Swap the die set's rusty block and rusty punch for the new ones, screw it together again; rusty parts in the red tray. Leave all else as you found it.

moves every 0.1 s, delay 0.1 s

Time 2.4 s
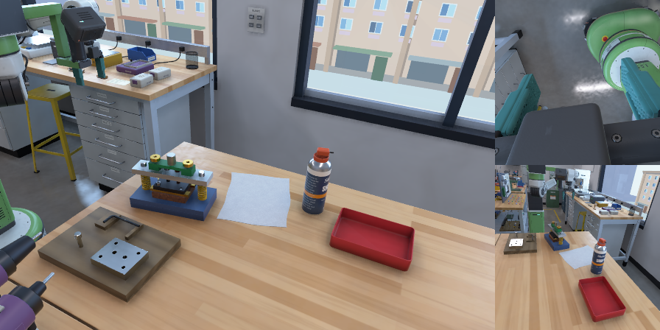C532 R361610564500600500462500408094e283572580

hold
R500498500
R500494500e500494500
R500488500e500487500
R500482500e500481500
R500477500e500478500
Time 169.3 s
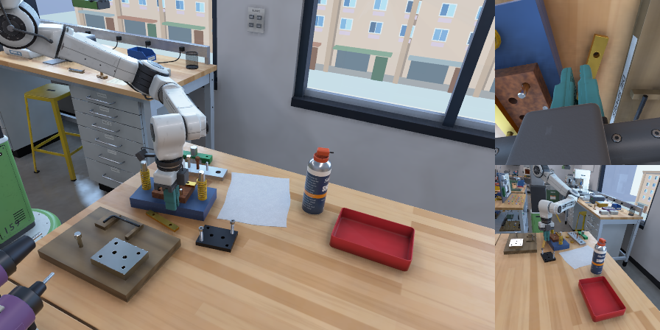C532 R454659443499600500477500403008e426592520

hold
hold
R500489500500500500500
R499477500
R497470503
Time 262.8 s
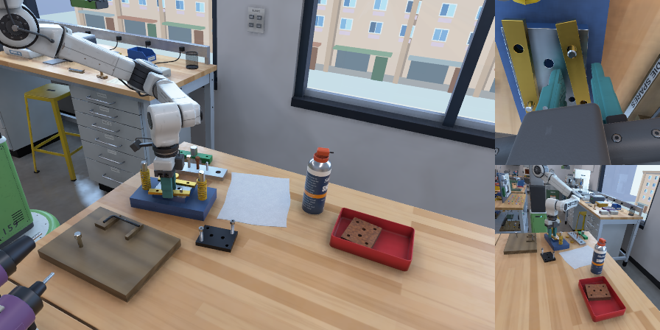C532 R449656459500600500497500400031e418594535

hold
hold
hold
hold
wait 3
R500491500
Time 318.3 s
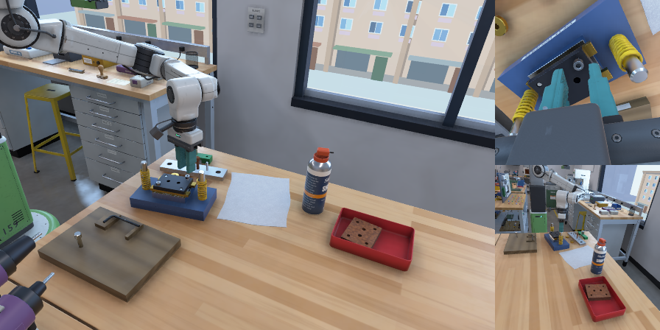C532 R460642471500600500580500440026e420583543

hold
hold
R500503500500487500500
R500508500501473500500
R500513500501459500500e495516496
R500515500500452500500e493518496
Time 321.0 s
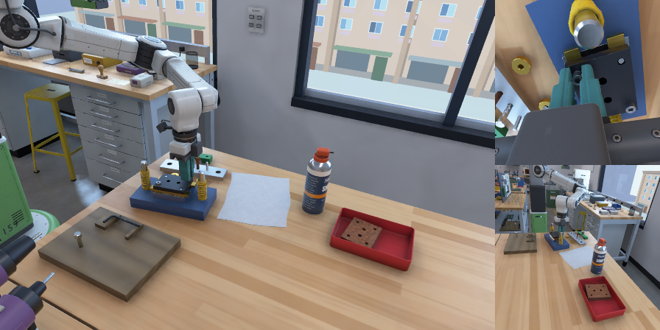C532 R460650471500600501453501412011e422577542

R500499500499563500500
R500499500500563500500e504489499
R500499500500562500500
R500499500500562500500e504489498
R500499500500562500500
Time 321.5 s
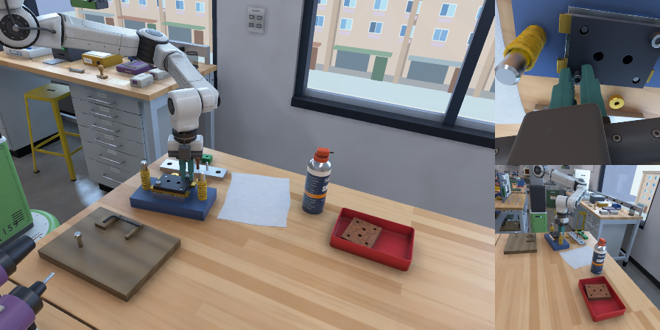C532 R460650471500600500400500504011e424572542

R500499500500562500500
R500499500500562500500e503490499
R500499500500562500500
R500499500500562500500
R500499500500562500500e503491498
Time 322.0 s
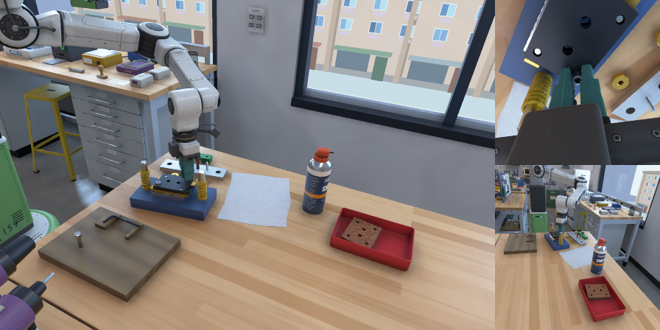C532 R460650471500600500460500592011e426567541

R499499500500563500500
R500499500500559500510
R500499500500537500507
R500499500500514500500
hold
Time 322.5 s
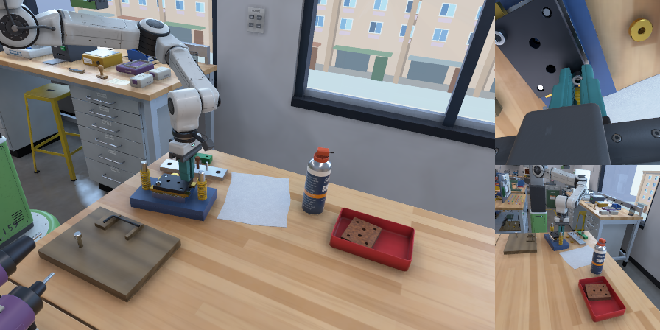C532 R460650471500600500546500589011e426565541

hold
R500499500500500500500
hold
hold
R499500500500496500500
R499500500500475500500e500500500
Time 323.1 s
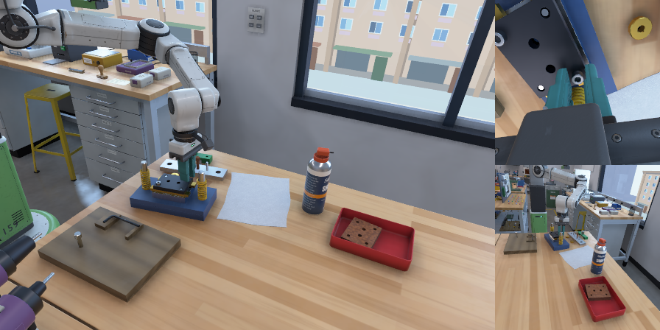C532 R460650471500600500547500588018e426565541

R499500500500453500500
R500500500500441500500e499504500
R500500500500439500500
R500499500500439500500
R500500500500439500500e498507501
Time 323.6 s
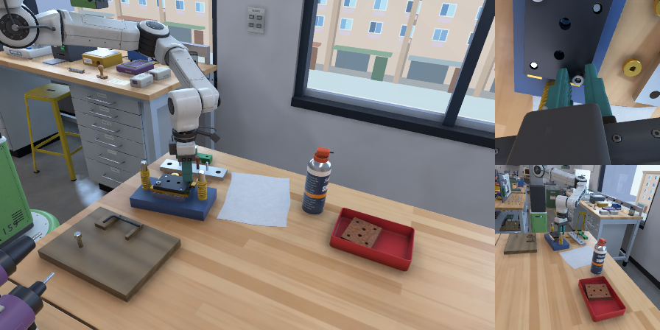C532 R460650470500600500471500596018e426566541

R500500500500438500500
R500499500501438500500
R499499500500438500500e498507501
R500500500500439500500
R500500501500439500500
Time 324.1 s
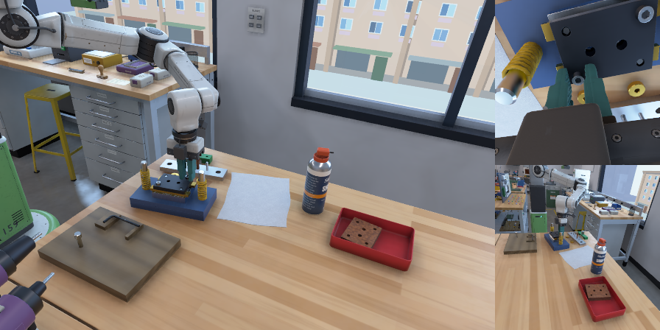C532 R460650470500600500404500528018e424571542

R500500500500438500500e497509500
R499499499500438500500
R500499500500439500500
R500500500500439500500e496512500
R500500500500438500500
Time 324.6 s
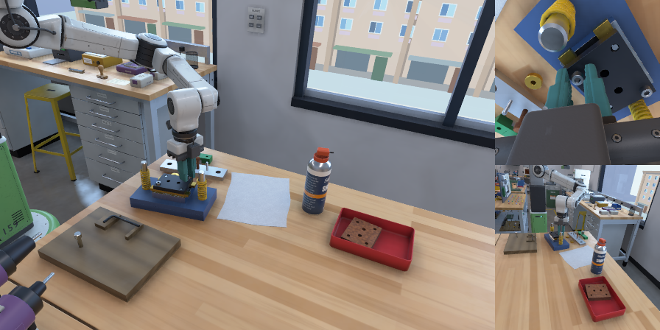C532 R460650470500600500441500419018e422576542

R500500500500438500500e496511500
R499500500500439500500
R500499500500439500500e495513499
R500500500500438500500
R500500500500438500500e495514498
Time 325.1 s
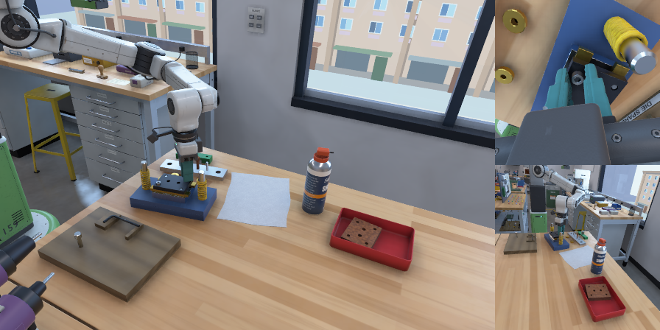C532 R460650470500600500546500411018e420583542

R499500500500439500488
R500499500500439500500e494515497
R500499500500443500500
R500500500500463500500
R500500500500485500500
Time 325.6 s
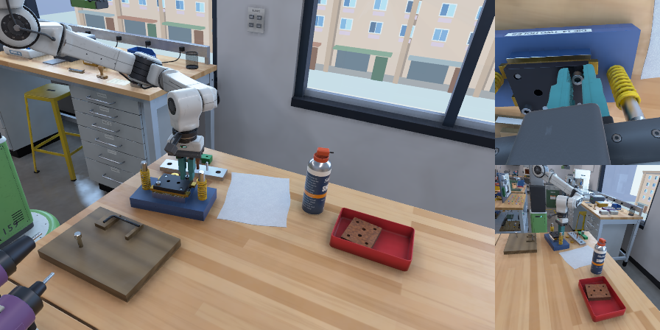C532 R460650471500600500600500499013e417591541

hold
hold
hold
hold
R500500500500525500500e504491502
R500500499500550500500
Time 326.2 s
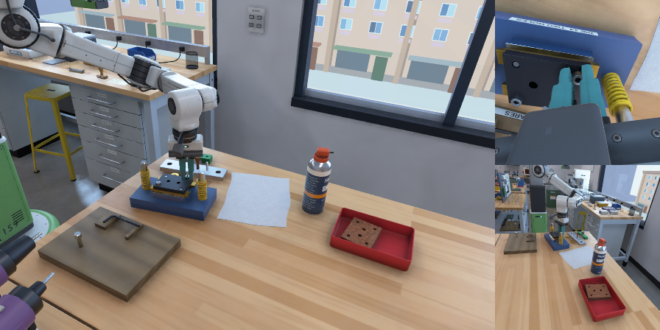C532 R460650471500600500600500509011e416592540

R500500500500561500500e508482503
R500501500500562500500
R500501500500562500500e507483502
R500501500500562500500
R499501500500562500500e506484501
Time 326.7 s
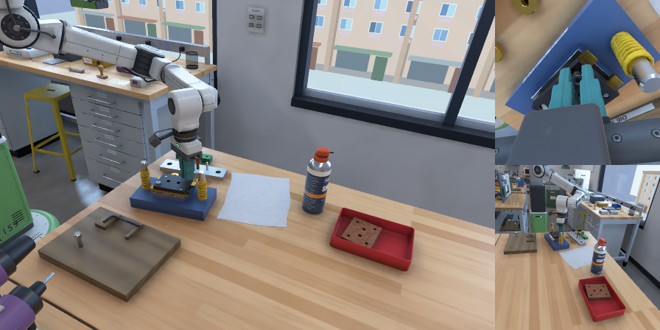C532 R460650471500600500554500416011e420584542

R499501500500562500500
R499500500500563500500
R499500500500563500500e505487500
R499500500500562500500
R499500500500562501500e504488500
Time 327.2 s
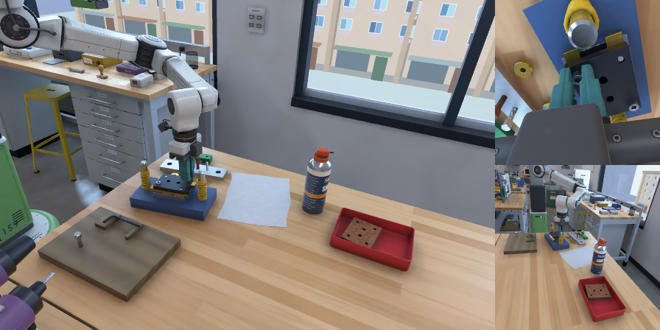C532 R460650471501600500448501415011e422577542

R499500500500562501500
R499500500500562500500e504489499
R499500500500562500500
R500500500500562500500e504491497
R500501500500562500500
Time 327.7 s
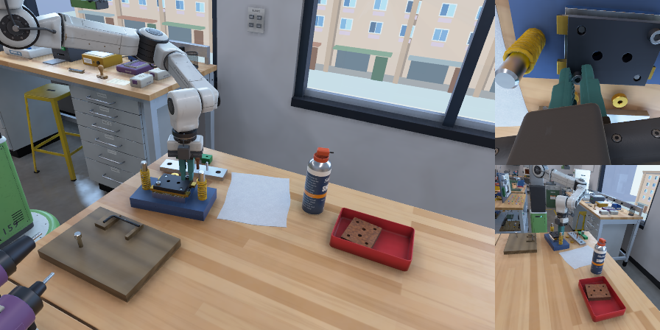C532 R460650470500600500400500499011e424571542

R500501500500562500500e504490497
R500501500500563500500
R500501500500563500500
R500501500500562500500e502493499
R500501500500562500500
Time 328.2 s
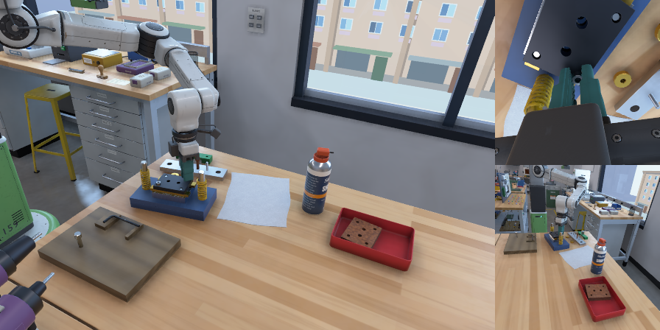C532 R460650471500600500466500594011e426567541

R500501500500562500500
R500501500500558500510e502495498
R500501500500538500507
hold
hold
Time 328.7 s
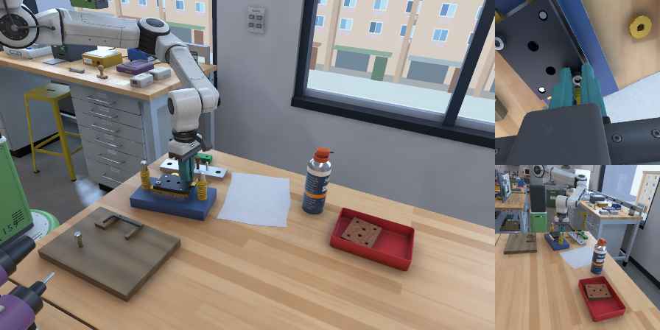C532 R460650471500600500551500586011e427564540

hold
R500499500500500500500
R500499500500496500500
R500499500500475500500
R500499500500452500500e499503501
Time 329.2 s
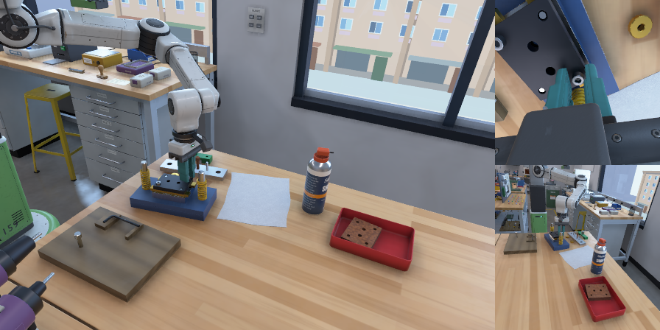C532 R460650471500600500547500588018e427564540

R500500500500441500500
R500500499500438500500
R500500499500438500500e498506501
R500499500501438500500
R499500500501438500500
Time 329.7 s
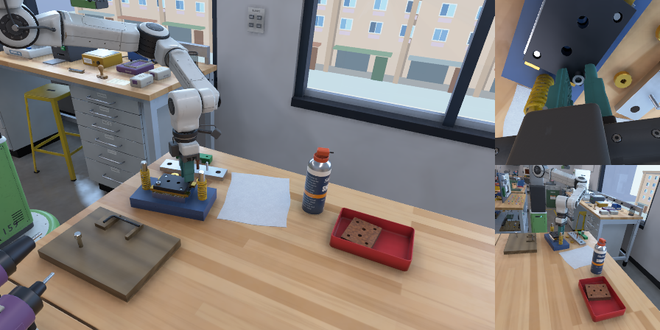C532 R460650471500600500445500584018e426567541

R499500500500438500500e497509502
R500499500500438500500
R500500500500438500500e498506501
R500500500500438500500
R500499501501438500500
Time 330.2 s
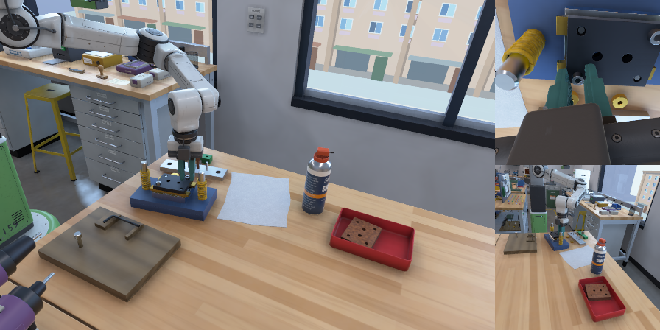C532 R460650470500600500401500488018e424571542

R500500500501437500500e497510500
R500500500500437500500
R500500500500438500500e496511501
R499500500500438500500
R499499499500438500500e496511500
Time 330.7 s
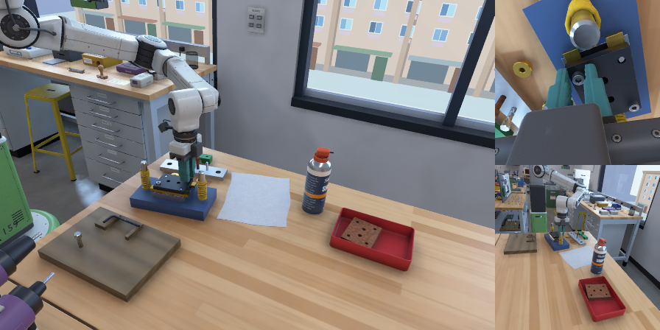C532 R460650471500600500468500405018e422577542

R500499500500438500500
R500500500501438500500
R500501500501438500500e495514498
R500500500500438500500
R500499501500438500488e494514499
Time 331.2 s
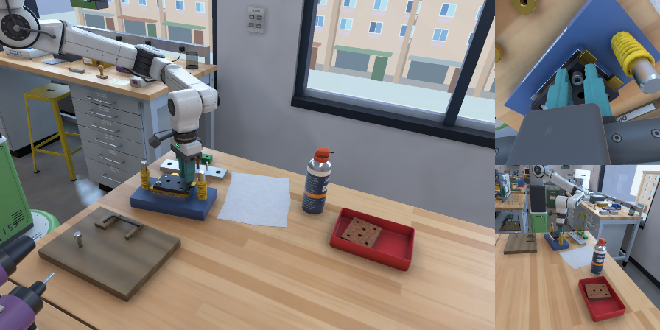C532 R460650470500600501571500430018e420584542

R499500500500438500500
R500499500500442500500
R500500500500463500500e496509498
R500500500501485500500
hold
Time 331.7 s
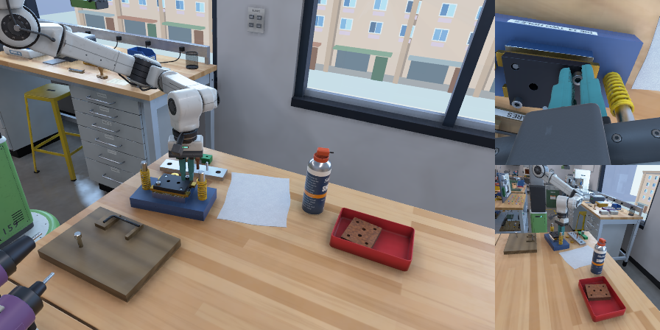C532 R460650471500600500599500511012e416592541

hold
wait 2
R500500500500525500500
R500500500499550500500e505486504
R500500500499562500500
R500500500500562500500e507483503
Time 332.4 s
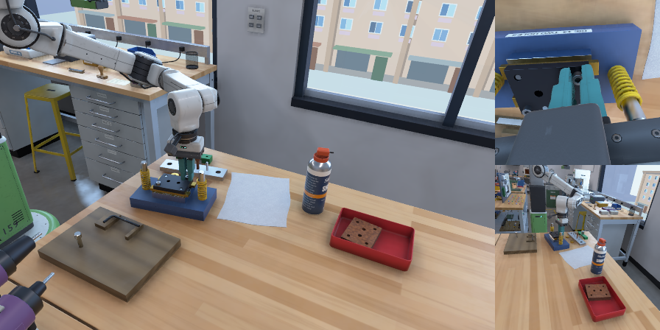C532 R460650471500600500598500478011e418589541

R500500500500562499500
R500500500500562499500e506484502
R500500500500562500500
R500500500500562500500e506485500
R500500500500562500500
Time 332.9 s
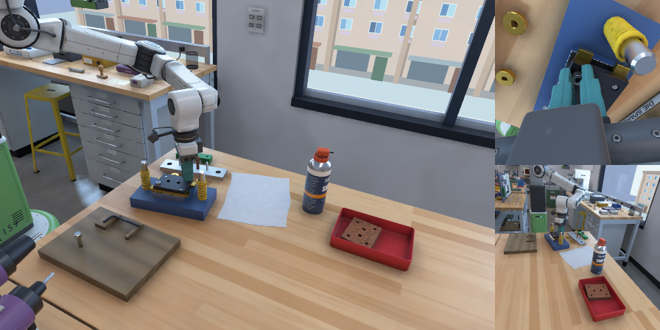C532 R460650471500600500523500403011e421581542

R500500500500562500500e505487499
R500500500500562500500
R500500500500563500500e504489499
R500500500500563500500
R500500500500562500500e504488499
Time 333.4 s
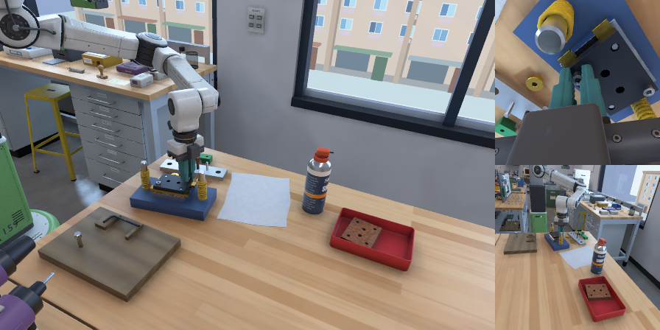C532 R460650471500600500422500437011e423574542

R500500500500562500500
R500500500500562500500
R500500500500562500500e503491499
R500500500500562500500
R500500500500562500500e503492498
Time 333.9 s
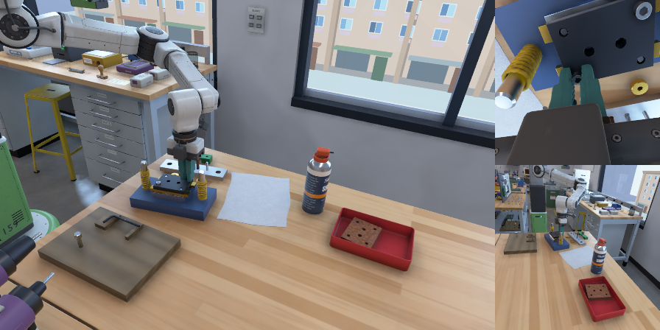C532 R460651471500600500410500543011e425569541

R500500500500562500500
R500500500500562500500e503491498
R500500500500563500500
R500500500500563500500
R500500500500558500510e502494498
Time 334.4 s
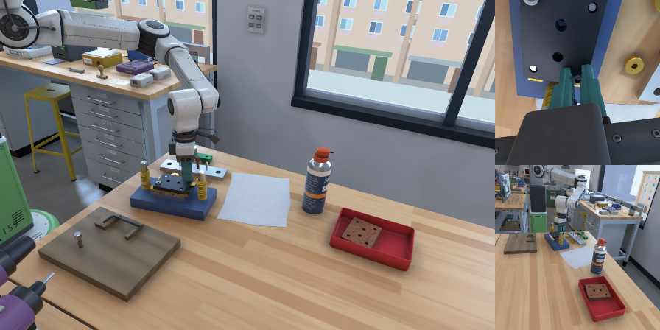C532 R460651471500600500488500599011e426565541

R500500500500537500507
R500500500500515500500
hold
hold
hold
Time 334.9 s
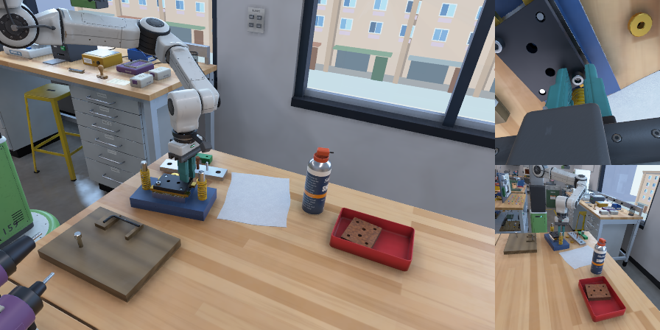C532 R460651471500600500553500585018e427564540

R500499500500495500500
R500499500500475500500
R500500500500452500500e499504501
R499500500500441500500
R499500500500438500500
